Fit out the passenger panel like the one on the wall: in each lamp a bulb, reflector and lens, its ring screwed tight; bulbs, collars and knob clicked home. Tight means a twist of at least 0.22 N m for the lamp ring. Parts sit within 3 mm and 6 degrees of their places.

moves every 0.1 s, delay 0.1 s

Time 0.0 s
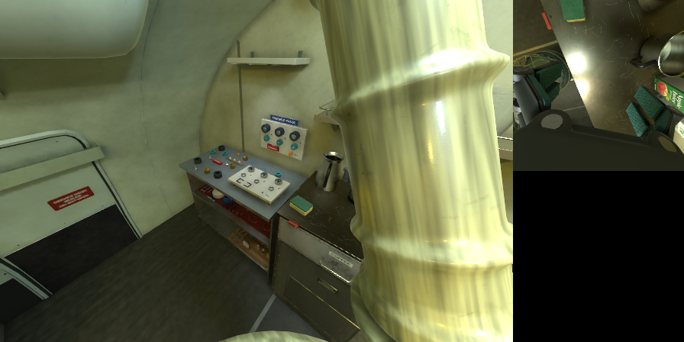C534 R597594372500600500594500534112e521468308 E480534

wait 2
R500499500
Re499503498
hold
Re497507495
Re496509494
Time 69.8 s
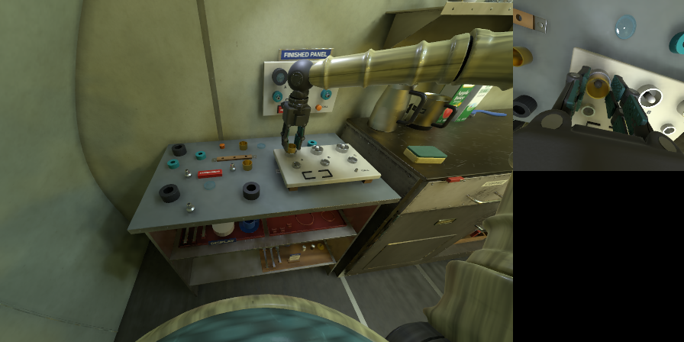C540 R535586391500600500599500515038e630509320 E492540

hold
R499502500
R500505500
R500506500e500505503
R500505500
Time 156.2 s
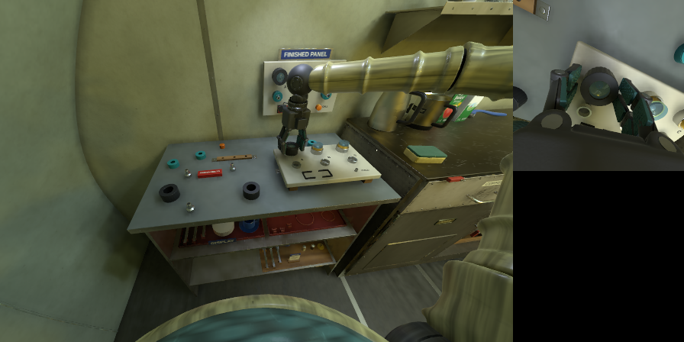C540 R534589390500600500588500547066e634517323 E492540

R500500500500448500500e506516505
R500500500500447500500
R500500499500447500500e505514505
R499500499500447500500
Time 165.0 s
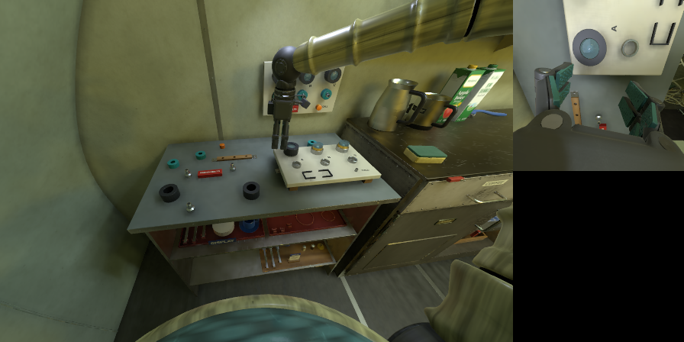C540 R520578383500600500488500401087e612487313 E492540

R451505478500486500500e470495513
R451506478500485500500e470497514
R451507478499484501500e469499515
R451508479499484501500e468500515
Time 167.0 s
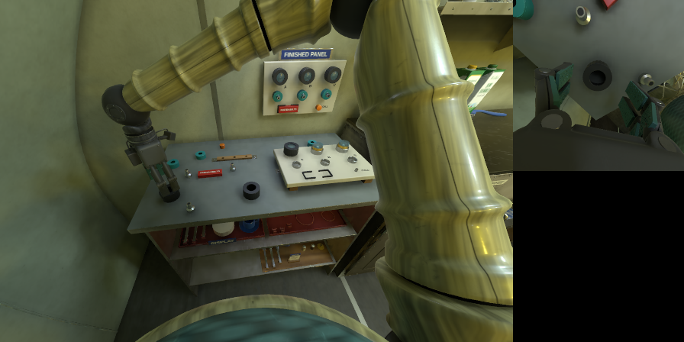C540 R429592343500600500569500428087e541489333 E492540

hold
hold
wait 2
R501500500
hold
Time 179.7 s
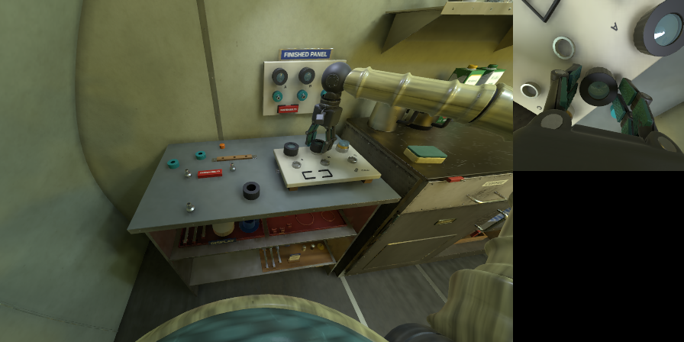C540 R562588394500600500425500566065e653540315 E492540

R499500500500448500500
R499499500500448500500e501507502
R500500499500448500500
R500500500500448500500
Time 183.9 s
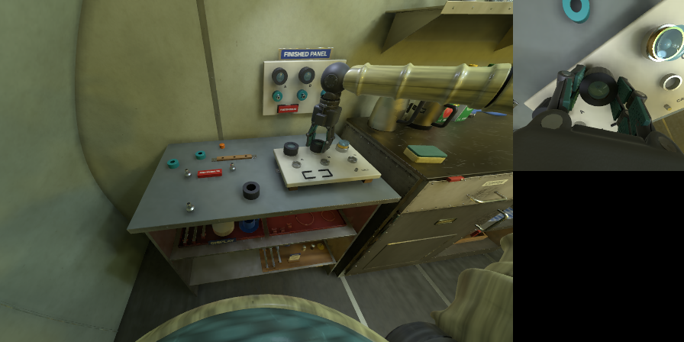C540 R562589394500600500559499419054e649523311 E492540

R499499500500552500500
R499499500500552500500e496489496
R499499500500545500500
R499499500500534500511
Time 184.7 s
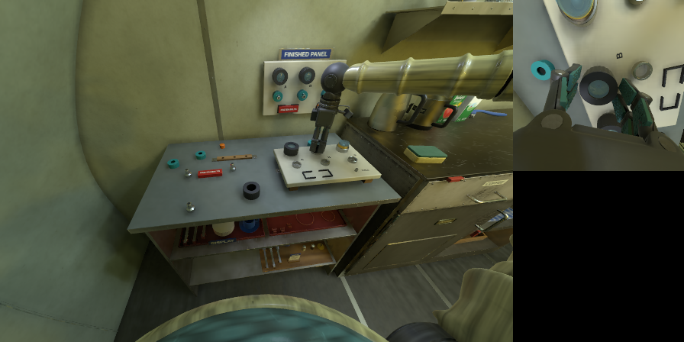C540 R562588394500600500462500407065e646517309 E492540

R499499499500492500500
R499499499500480500500
R500500500500466500500e504510503
R500500500500455500500
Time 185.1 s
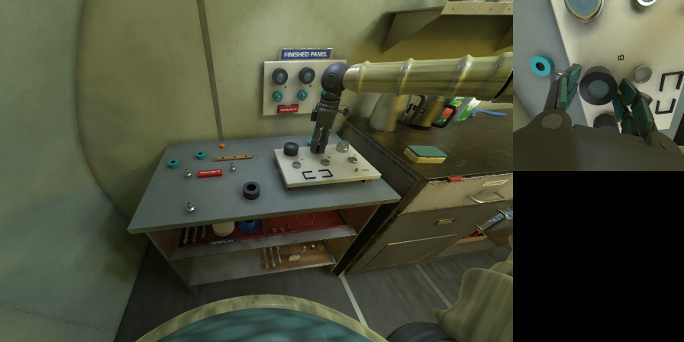C540 R562588394500600500476500403065e647517309 E492540

R500500500500449500500e506514504
R499499499500448500500
R500501500500448500500e505513503
R500500500500447500500
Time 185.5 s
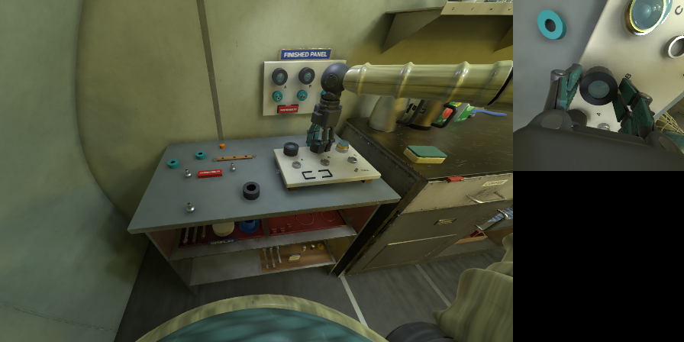C540 R562588394500600500545500411065e649523311 E492540

R500500500500447500500e504512503
R499499499500447500500
R499500500500447500500e504511503
R499500500500447500500
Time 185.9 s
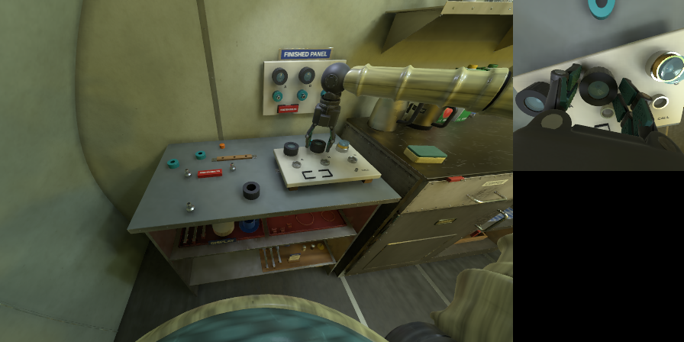C540 R562588394500600500595500469065e650527312 E492540

R500500500500447500500e503510503
R500500499500447500500
R499500500500448500500e503509502
R499499500500448500500
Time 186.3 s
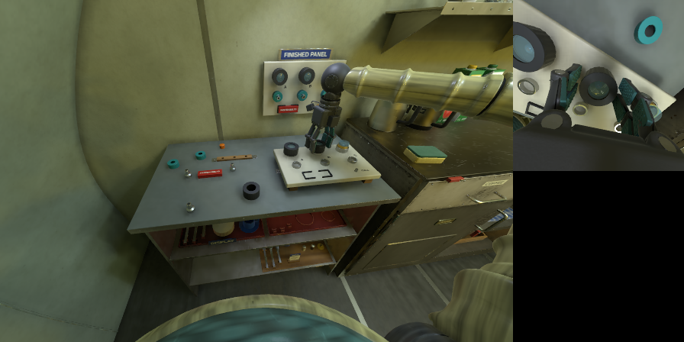C540 R562589394500600500584500555065e652533314 E492540

R500500500500447500500e502509502
R500499500500447501500
R499500500500447501500e502509502
R499500499500447500500
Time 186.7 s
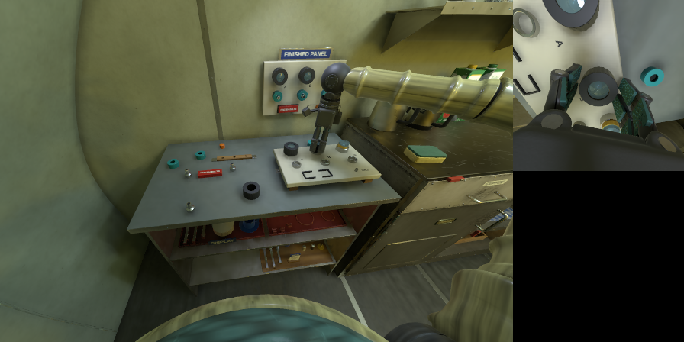C540 R562588394500600499520501598065e652536314 E492540

R500500499501447500500e502508502
R500499500501448500500
R500500500500448500500e501508503
R499500500500447500500
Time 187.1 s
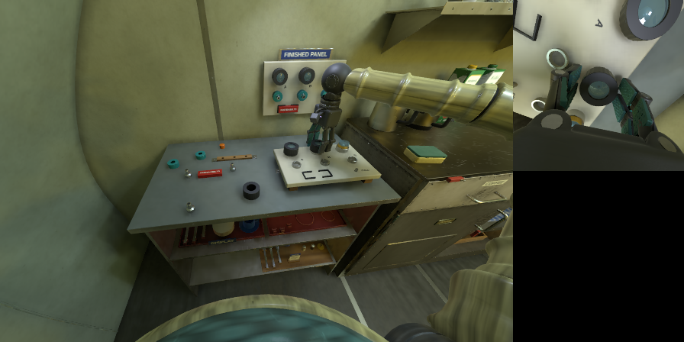C540 R562589394500600500454500589065e653538315 E492540

R499500500500447500500
R499499499500447500500e501507502
R499499499500447500500
R500500500500447500500
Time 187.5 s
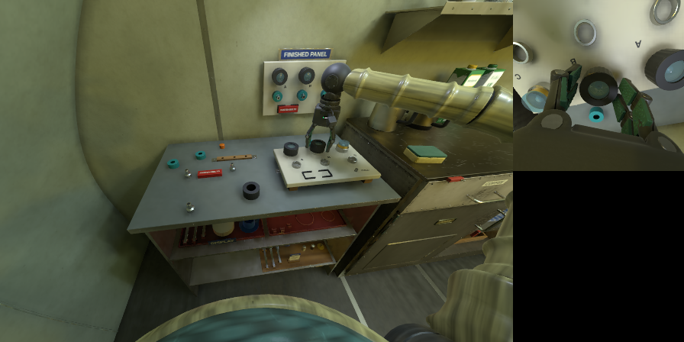C540 R562588394500600500402500520065e653542316 E492540

R500499500500448501500e501507502
R499500500500452500500
R500501500500462500500
R500499500500475500500
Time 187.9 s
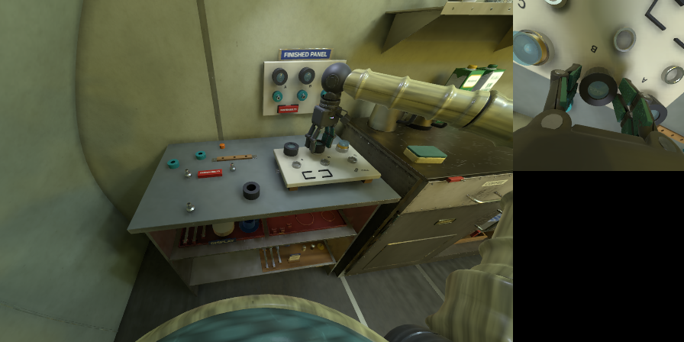C540 R562589394500600499411500455065e654544317 E492540

R499499499500488500500
hold
hold
R500499500500501500485
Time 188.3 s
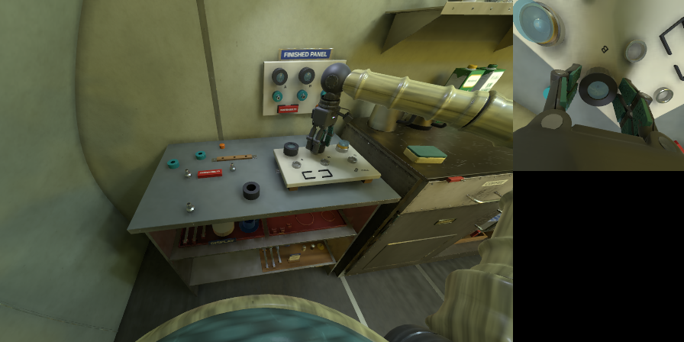C540 R562589394500600499424500435065e654544317 E492540

hold
hold
hold
hold
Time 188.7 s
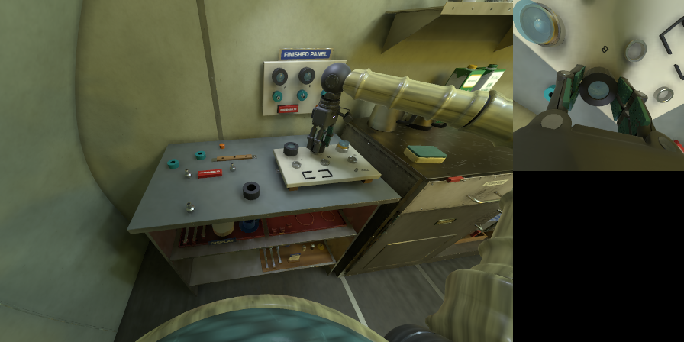C540 R562588394500600499423500436055e654544317 E492540

hold
R499500500500511500500e501503500
R499500500500524500500
R500500500500538500500
R499500500500548500500e500495498
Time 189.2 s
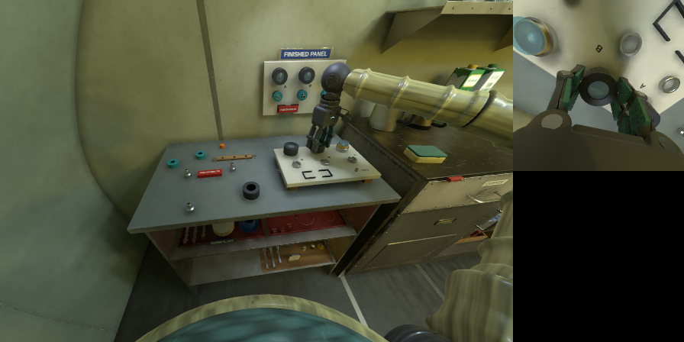C540 R562588394500600499410500456055e653544317 E492540

R500500500500552500500
R500500500500552500500e500495498
R499500500500553499500
R499500500500553499500e499495499
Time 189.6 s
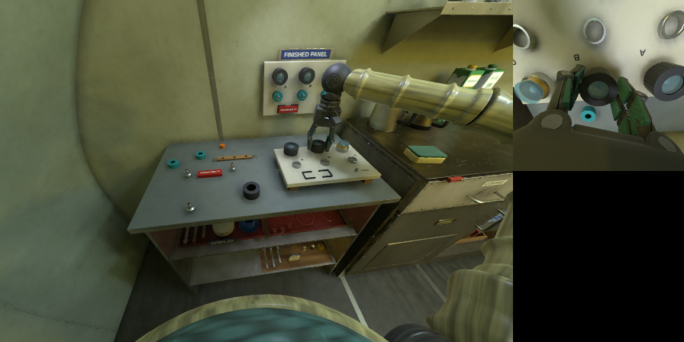C540 R562589394500600500408500540055e653541316 E492540

R499500500500553499500
R500500500500553500500
R500500500499552500500e498493499
R500500500499552499500
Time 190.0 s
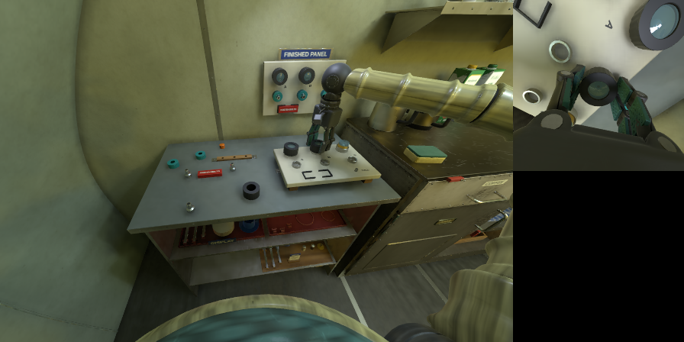C540 R562589394500600500464500593055e653538315 E492540

R499500500499553499500e498493499
R499500500499553500500
R499500500499553500500e498493499
R500500500499553500500
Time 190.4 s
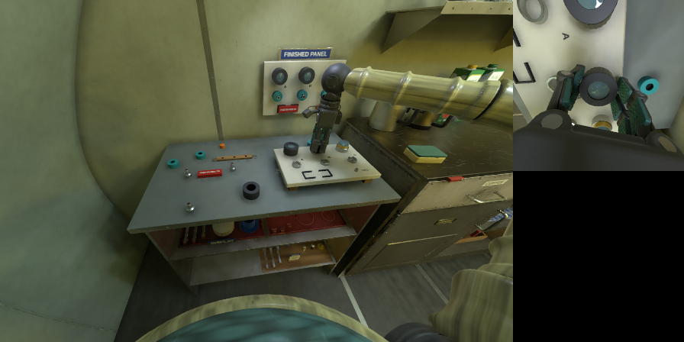C540 R562589394500600501541499591055e652535314 E492540

R500500500499553500500e498493499
R499500500499553500500
R499500500499553500500e497493499
R499500500499553500500
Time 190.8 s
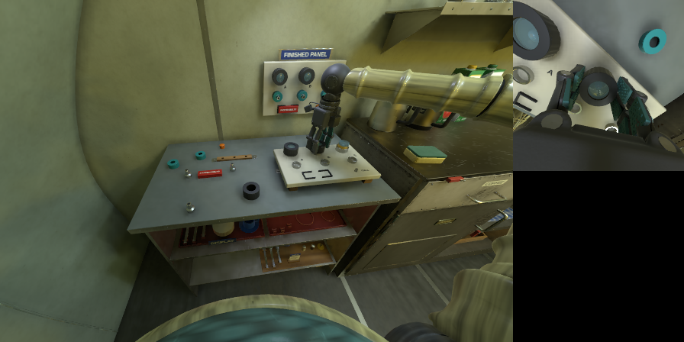C540 R562589394501600500593499536055e651531313 E492540

R499500500499552501500e498492498
R499500500500552501500
R499500500500553501500e498492497
R499500500500553501500
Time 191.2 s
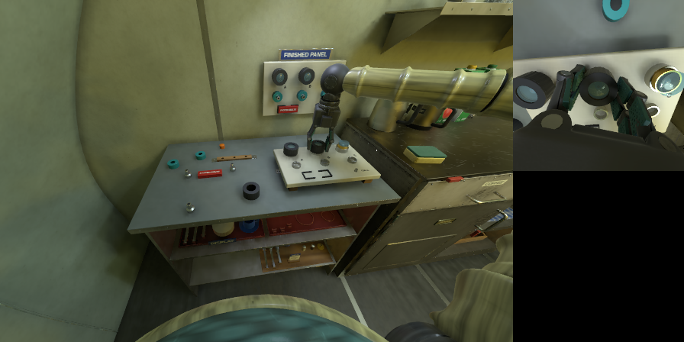C540 R562589394501600500591499459055e650527312 E492540

R499500500500553500500e498492497
R499500500500553500500
R499500500500553500500e497490497
R499500500500553500500
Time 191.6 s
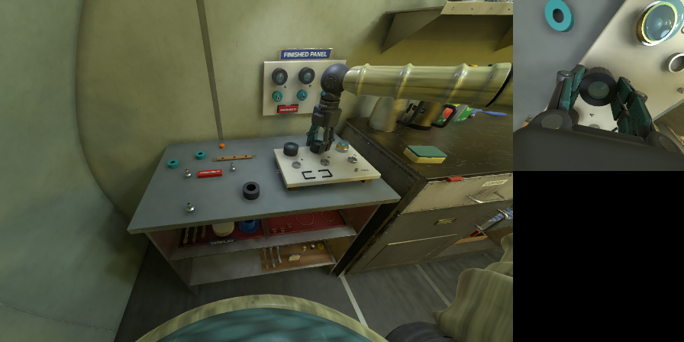C540 R562589394500600500535500406055e649523311 E492540

R499500500500552500500e496489496
R499500500500545500500
R499500500500535500510
R499500500500521500500e498495499
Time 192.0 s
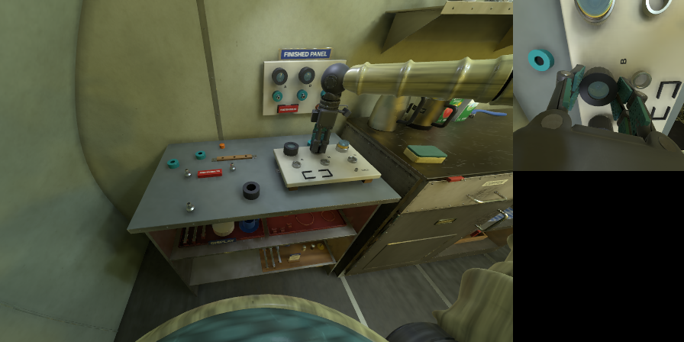C540 R562589394500600500475500403055e647519310 E492540

R499499500500508500500
hold
hold
R499500500500492500500
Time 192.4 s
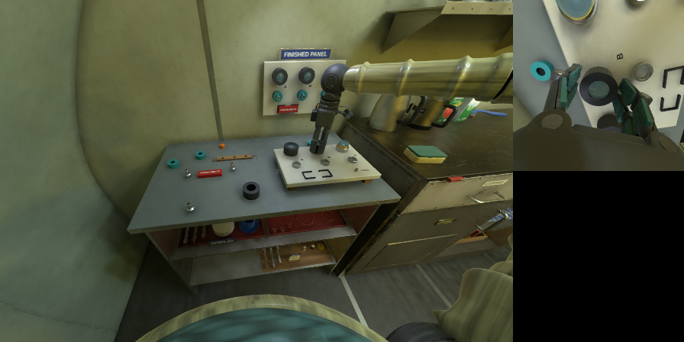C540 R562589394500600500463500407065e647517309 E492540

R499500500500480500500
R500500500500466500500e504510503
R500499499500455500500
R500500499500449500500e506514503
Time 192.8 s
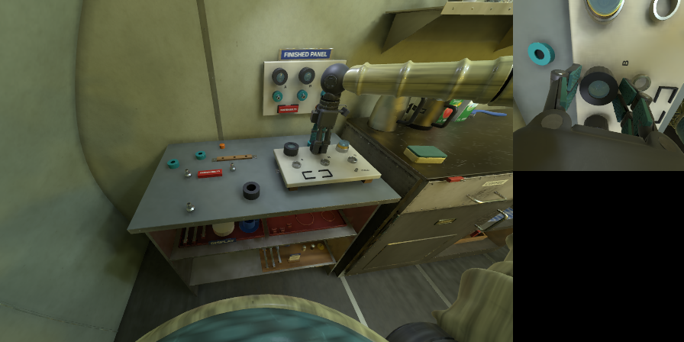C540 R562589394500600500509500400065e648521310 E492540

R499500500500448500500
R500500500500447500500e505514504
R500500500500447500500
R500500500500447500500
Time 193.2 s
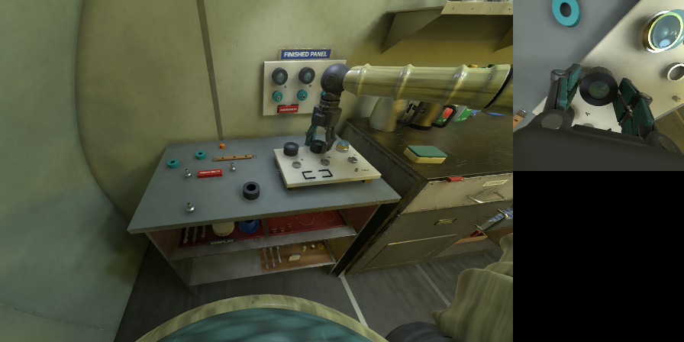C540 R562589394500600500570500429065e649525311 E492540

R499500500500448500500e503510503
R499499499500448500500
R500500500500447501500e503511503
R499499500500447501500
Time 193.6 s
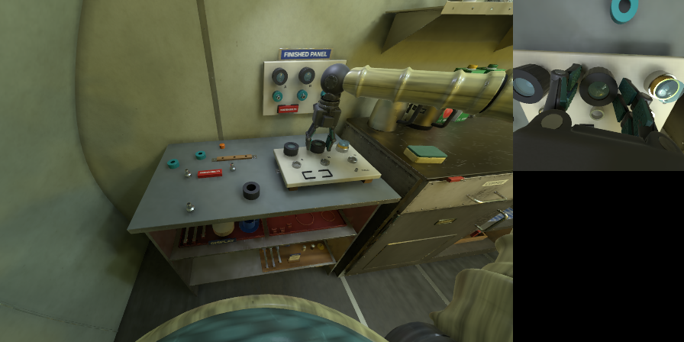C540 R562589394500600499600500499065e651529313 E492540

R499500499500447500500e503510503
R499500499501447500500
R500500500501447500500e502509502
R500500500500447500500
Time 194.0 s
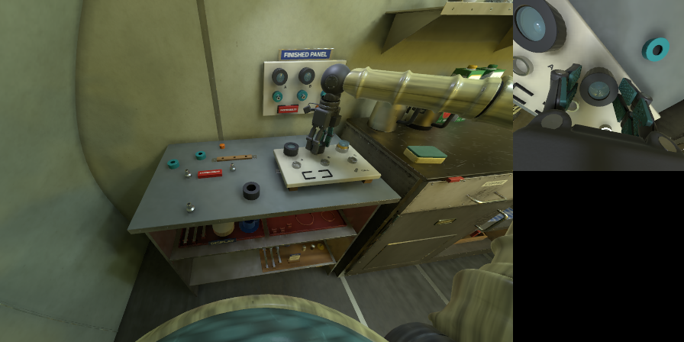C540 R562589394500600500563500577065e652534314 E492540

R500499500500448500500e502510503
R499499500500448500500
R500500499500447500500
R499500500500447500500e502508502
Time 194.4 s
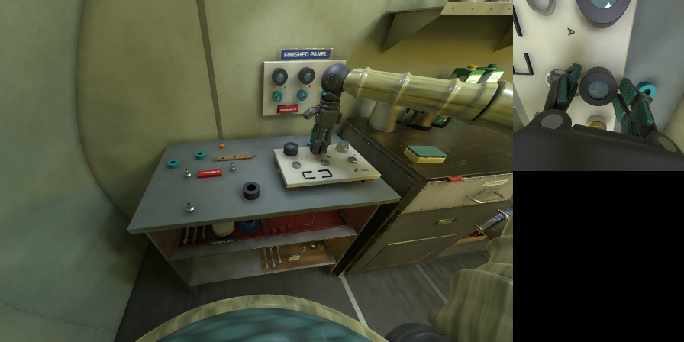C540 R562589394500600500490500600065e653537315 E492540

R499500500500447500500
R500500500500447500500
R499499499500448500500e502507501
R499499499500448500500
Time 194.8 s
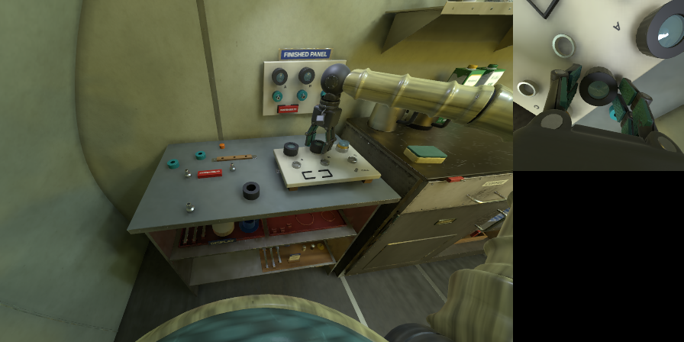C540 R562589394500600500423501563065e653540316 E492540

R500500500500447501500
R500500500500447501500e502508501
R499500500500447500500
R499500500501447500500e501507502
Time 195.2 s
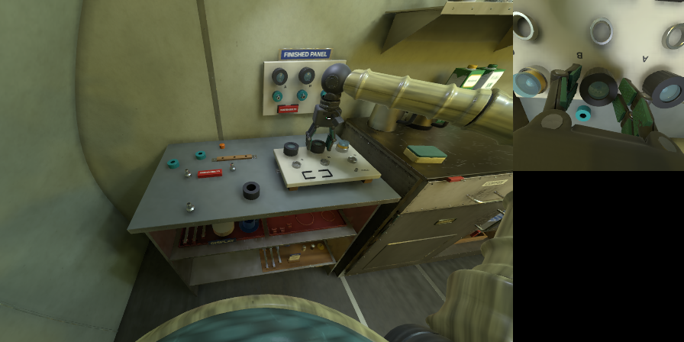C540 R562589394500600499401500490065e653543316 E492540

R499500500500452500500
R500500499500462500500
R500500500500475500500
R500499500500488500500
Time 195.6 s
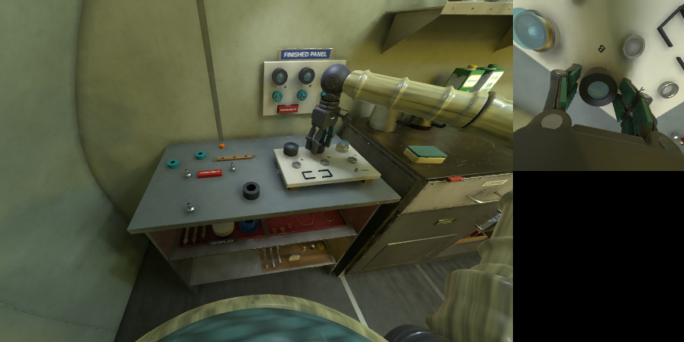C540 R562589394500600500422500437065e654544317 E492540

hold
hold
R499500499500501500485
hold
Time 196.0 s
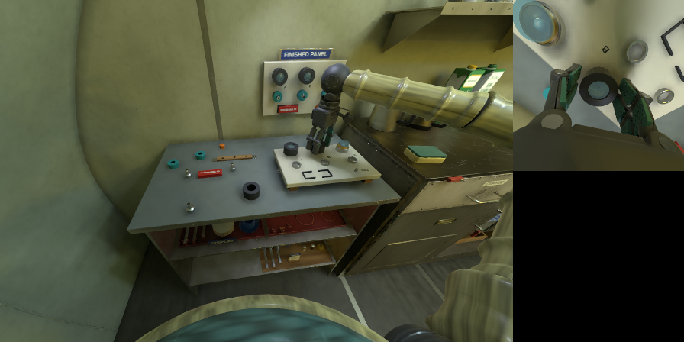C540 R562589394500600499424500435062e654544317 E492540

hold
hold
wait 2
R499499500500511500500e501503500
R499499500500525500500
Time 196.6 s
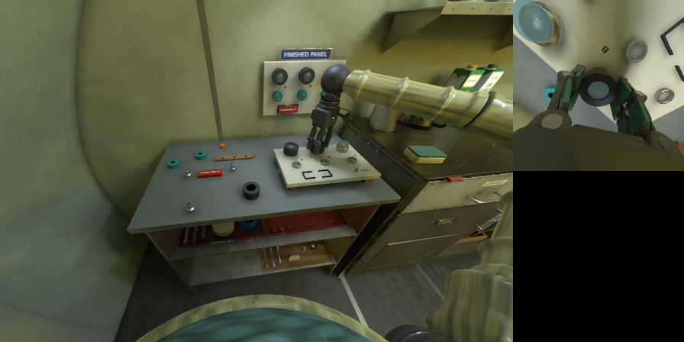C540 R562589394500600500420500440054e654544317 E492540

R499499500500539500500
R499499500500548500500e500495498
R500499500500552500500
R500499500500553500500e500495498
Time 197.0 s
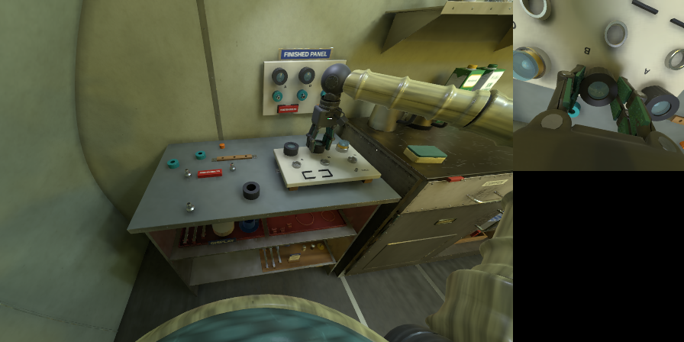C540 R562589394500600500400500502054e654542316 E492540

R499499500500553500500
R499499500500553500500e499495499
R499499500500553500500
R500499500500553500500
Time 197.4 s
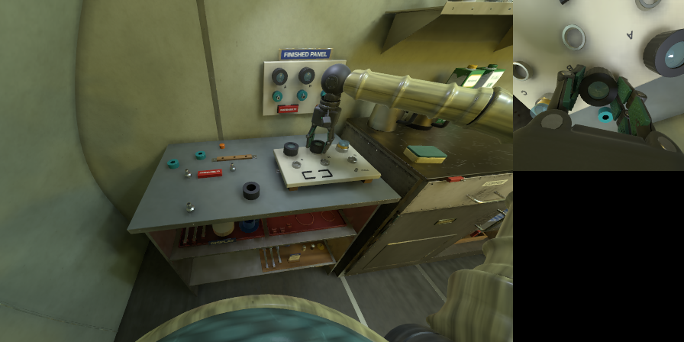C540 R562589394500600500431500573054e653540315 E492540

R500499500499553499500e498493499
R500499500499553499500
R499499500499553500500e498493499
R499499500499553500500
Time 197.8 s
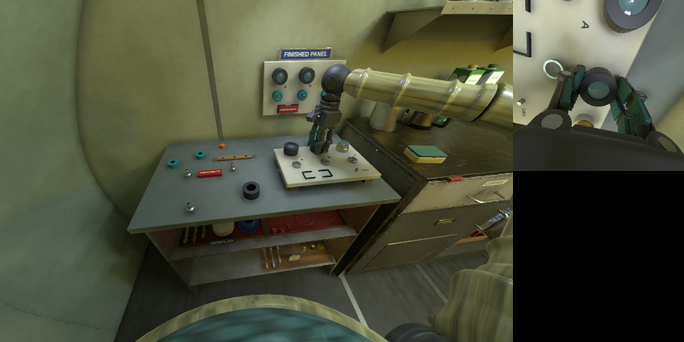C540 R562589394500600500493500600054e653538315 E492540

R500499500499553500500e498493499
R500499500499553500500
R500499500499553500500e497492499
R499499500499553500500
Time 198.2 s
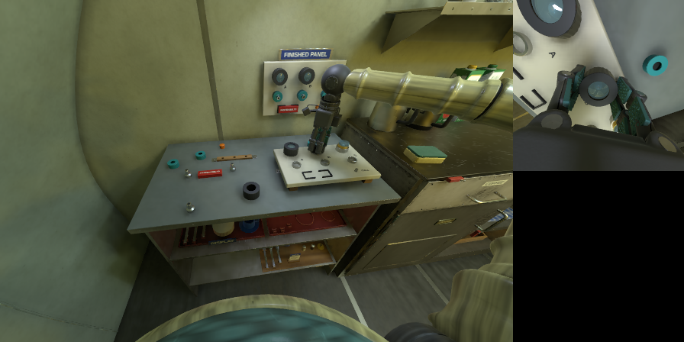C540 R562589394500600501566499575054e652534314 E492540

R499499500499553500500e497492499
R499499500499553500500
R499499500499553500500e498492498
R499499499500553500500
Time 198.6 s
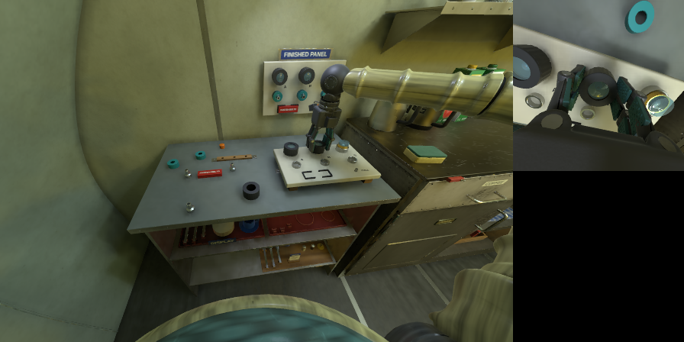C540 R562589394501600500600499506054e651530313 E492540

R499499499500553500500e498492497
R499499499500553500500
R499499500500553500500e497490497
R499499500500553500500
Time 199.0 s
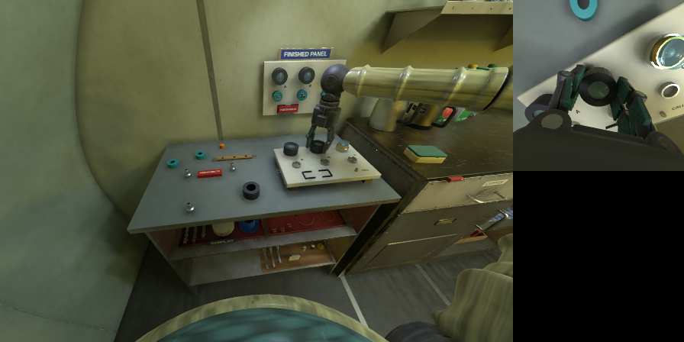C540 R562589394500600500568500427054e650525312 E492540

R499499500500553500500e497490497
R499499500500547500500
R499499500500537500500
R499499500500522500500
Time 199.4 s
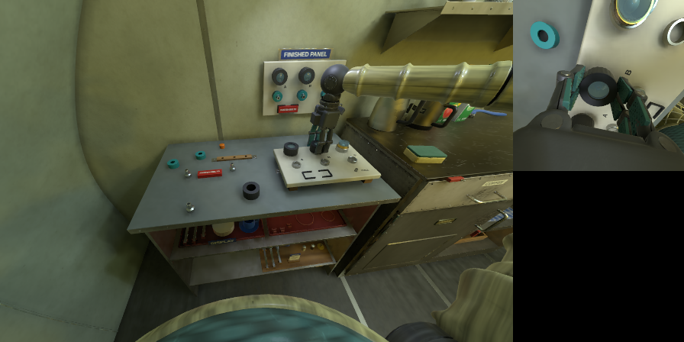C540 R562590394500600500509500400056e648521310 E492540

hold
R500499500500503500494
hold
hold
